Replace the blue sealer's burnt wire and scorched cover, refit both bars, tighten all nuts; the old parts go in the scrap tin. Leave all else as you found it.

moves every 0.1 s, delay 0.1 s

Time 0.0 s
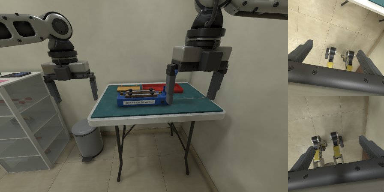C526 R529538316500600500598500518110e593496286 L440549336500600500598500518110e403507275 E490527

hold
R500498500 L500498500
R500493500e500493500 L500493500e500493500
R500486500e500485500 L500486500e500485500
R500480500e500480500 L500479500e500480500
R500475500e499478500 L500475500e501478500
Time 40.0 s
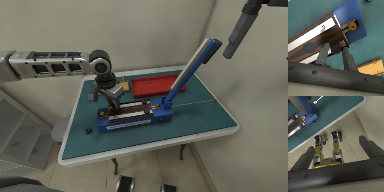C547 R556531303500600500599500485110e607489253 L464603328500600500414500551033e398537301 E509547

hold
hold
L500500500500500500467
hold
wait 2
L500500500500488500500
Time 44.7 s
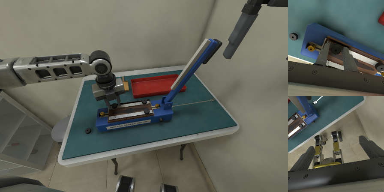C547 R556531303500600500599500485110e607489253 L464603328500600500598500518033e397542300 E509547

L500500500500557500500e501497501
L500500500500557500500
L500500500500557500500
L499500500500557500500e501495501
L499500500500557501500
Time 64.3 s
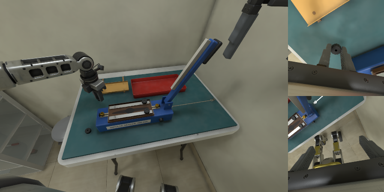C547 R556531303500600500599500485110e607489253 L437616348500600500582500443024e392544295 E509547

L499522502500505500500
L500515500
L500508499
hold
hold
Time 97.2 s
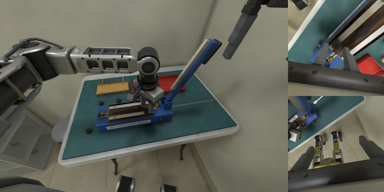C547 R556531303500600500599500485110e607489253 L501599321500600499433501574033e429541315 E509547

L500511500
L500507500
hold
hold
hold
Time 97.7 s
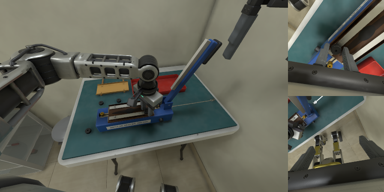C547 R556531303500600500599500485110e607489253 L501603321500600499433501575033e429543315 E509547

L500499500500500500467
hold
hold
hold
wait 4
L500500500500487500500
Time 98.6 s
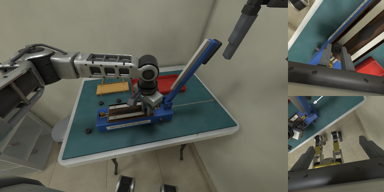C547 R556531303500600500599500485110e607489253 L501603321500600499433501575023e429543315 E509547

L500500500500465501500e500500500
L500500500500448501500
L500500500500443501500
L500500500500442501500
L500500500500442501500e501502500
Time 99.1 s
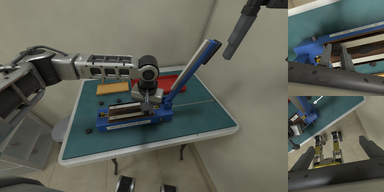C547 R556531303500600500599500485110e607489253 L501603321500600500400500507023e429545315 E509547

L500500500500443501500
L500500500500443501500
L500500500500442500500
L500500500500442500500
L500500500500443500500e500502500
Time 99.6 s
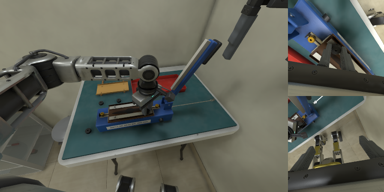C547 R556531303500600500599500485110e607489253 L501603321500600500447500415023e429548314 E509547

L500500500500443500500
L500500500500442500500
L500500500500442500500
L500500500500443500500
L500500500500443500500
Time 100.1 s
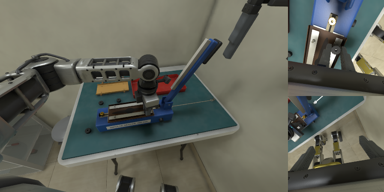C547 R556531303500600500599500485110e607489253 L501602321500600500550500413023e429550314 E509547

L500500500500443500500e501504499
L500500500500442500500
L500500500500442500500
L500500500500443500500
L500500500500443500500
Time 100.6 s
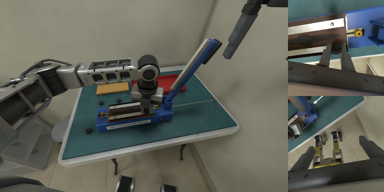C547 R556531303500600500599500485110e607489253 L501603321500600500600500503023e430554313 E509547

L500500500500442500500
L500500500500442500500e501506498
L500500500500443500500
L500500500500456500500
L500500500500478500500
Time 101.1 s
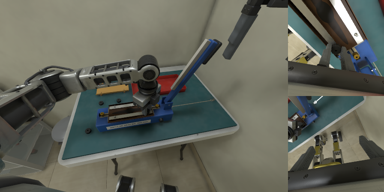C547 R556531303500600500599500485110e607489253 L501603321500600500547500588023e430559311 E509547

hold
hold
L500500500500500500510
hold
hold
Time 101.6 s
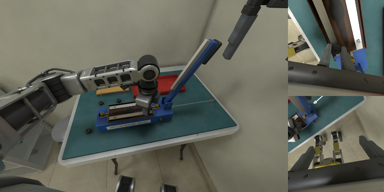C547 R556531303500600500599500485110e607489253 L501603321500600500537500593033e430559311 E509547

hold
L500500500500504500500
L500500500500524500500
L500500500500545500500
L500500500500555500500
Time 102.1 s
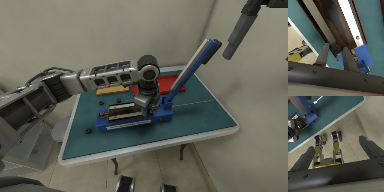C547 R556531303500600500599500485110e607489253 L501603321500600500566500575033e430558312 E509547

L500500500500557500500e499488504
L500500500500557500500
L500500500500557500500
L500500500500557500500
L500500500500557500500
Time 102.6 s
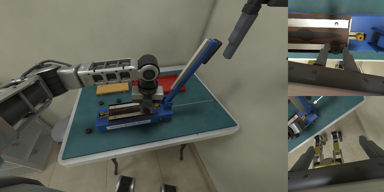C547 R556531303500600500599500485110e607489253 L501603321500600500597500477033e429553313 E509547

L500500500500557500500
L500500500500557500500e500491502
L500500500500557500500
L500499500500557500500
L500500500500557500500
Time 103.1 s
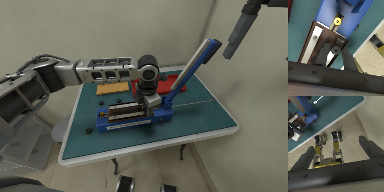C547 R556531303500600500599500485110e607489253 L501603321500600500527500404033e429549314 E509547

L500500500500557500500
L500500500500557500500e501491502
L500500500500557500500
L500500500500557500500
L500500500500557500500
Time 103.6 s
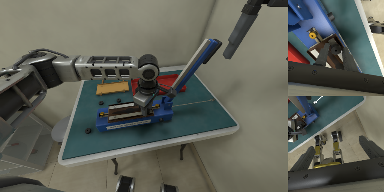C547 R556531303500600500599500485110e607489253 L501602321500600500428500430033e429545315 E509547

L500500500500557500500
L500500500500557500500
L500500500500557500500e500493501
L500500500500553500500
L500500500500533500500
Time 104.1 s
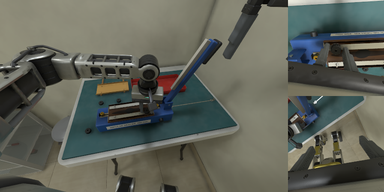C547 R556531303500600500599500485110e607489253 L501603321500600500404500527033e429543315 E509547

L500500500500512500500
hold
hold
L500500500500499500467
hold
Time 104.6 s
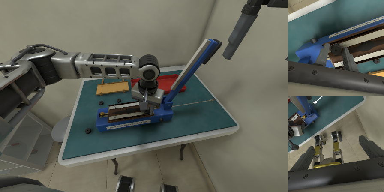C547 R556531303500600500599500485110e607489253 L501603321500600500407500537023e429543315 E509547

hold
hold
L500500500500496500500
L500500500500476499500
L500500500501455499500
L500500500501445500500e500501500
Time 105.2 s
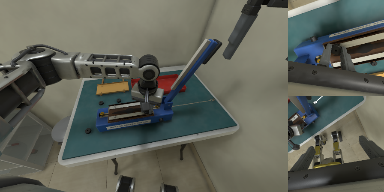C547 R556531303500600500599500485110e607489253 L501603321500600500401500513023e429544315 E509547

L500500500500443500500
L500500500500443500500
L500500500500443500500
L500500500500443500500
L500500500500443500500
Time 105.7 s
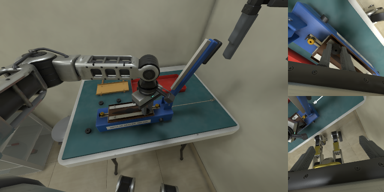C547 R556531303500600500599500485110e607489253 L501602321500600500440500420023e429546314 E509547

L500500500500443500500e499504499
L500500500500443500500
L500500500500443500500
L500500500500443500500
L500500500500443500500
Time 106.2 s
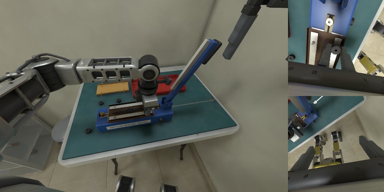C547 R556531303500600500599500485110e607489253 L501603321500600500542500409023e429550314 E509547

L500500500500443500500e500504499
L500500500500443500500
L500500500500443500500
L500500500500443500500
L500500500500443500500
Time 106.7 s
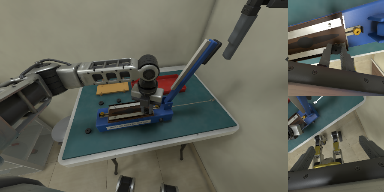C547 R556531303500600500599500485110e607489253 L501603321500600500598500482023e429553313 E509547

L500500500500443500500e502505499
L500500500500443500500
L500500500500443500500
L500500500500447500500
L500500500500467500500
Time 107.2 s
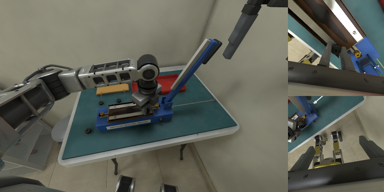C547 R556531303500600500599500485110e607489253 L501602321500600500555500584023e430558311 E509547

L500500500500488500500
hold
hold
L500500500500500500510
hold
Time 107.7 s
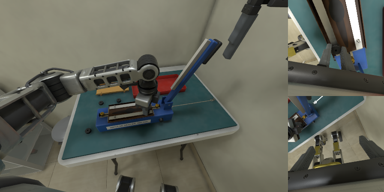C547 R556531303500600500599500485110e607489253 L501602321500600500537500593023e430559311 E509547

hold
hold
L500500500500504500500
L500500500500524500500
L500500500500545500500
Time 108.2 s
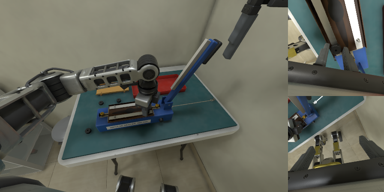C547 R556531303500600500599500485110e607489253 L501602321500600500551500586033e430558311 E509547

L500500500500555500500e499488504
L500500500500557500500
L500500500500557500500
L500500500500557500500
L500500500500557500500
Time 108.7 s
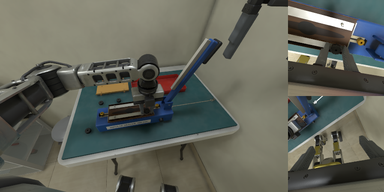C547 R556531303500600500599500485110e607489253 L501602321500600500600500499033e429553313 E509547

L500500500500557500500
L500500500500557500500e500491502
L500500500500557500500
L500500500500557500500
L500500500500557500500
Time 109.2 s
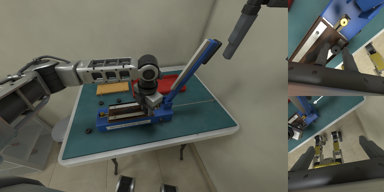C547 R556531303500600500599500485110e607489253 L501602321500600500547500412033e429550314 E509547

L500500500500557500500e500491502
L500500500500556500500
L500499501501556500500
L500500500500557500500
L500500500500557500500
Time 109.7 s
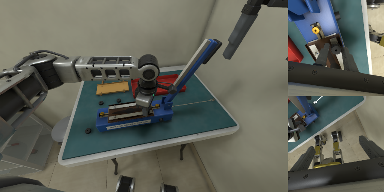C547 R556531303500600500599500485110e607489253 L501602321500600500455500411033e429547314 E509547

L500500500500557500500
L500500500500557500500e499493501
L500500500500557500500
L500500500500557500500
L500500500500553500500
